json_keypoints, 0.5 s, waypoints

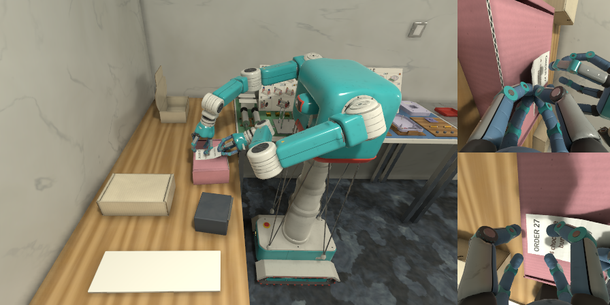R 565 56 110, 27 2 -96, -76 62 -20, 50, tips 0 -32 123, 31 0 123, 0 31 123, -31 0 123. L 476 51 96, 88 9 -47, 26 75 62, 0, tips 0 5 123, 7 0 123, 0 -7 123, -7 0 122. Base. Camera 454 892 692, -1 -81 -59, -100 0 3
{"right": {"points": [532.9, 53.5, 225.4, 591.6, 34.7, 116.8, 539.0, 78.0, 103.1], "thumb": [0.0, -31.7, 123.5], "index": [31.5, 0.0, 123.1], "middle": [0.0, 31.2, 123.2], "ring": [-31.0, 0.0, 122.9]}, "left": {"points": [371.0, 40.5, 152.8, 478.9, 58.5, 102.5, 473.8, 43.6, 90.2], "thumb": [0.0, 5.3, 122.8], "index": [6.9, 0.0, 123.2], "middle": [0.0, -6.6, 123.2], "ring": [-6.5, 0.0, 122.4]}, "base": [0.0, 0.0, 0.000]}

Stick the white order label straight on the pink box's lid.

{"right": {"points": [544.5, 58.0, 206.2, 611.0, 40.0, 102.0, 558.9, 83.4, 84.7], "thumb": [0.0, -32.0, 123.5], "index": [32.5, 0.0, 123.5], "middle": [0.0, 31.9, 123.6], "ring": [-31.1, 0.0, 123.0]}, "left": {"points": [370.8, 40.4, 152.8, 478.8, 58.3, 102.5, 473.6, 43.4, 90.2], "thumb": [0.0, -11.6, 110.9], "index": [-10.2, 3.0, 113.2], "middle": [-1.0, 10.4, 112.9], "ring": [11.3, 0.0, 109.7]}, "base": [-0.1, 0.0, 0.000]}
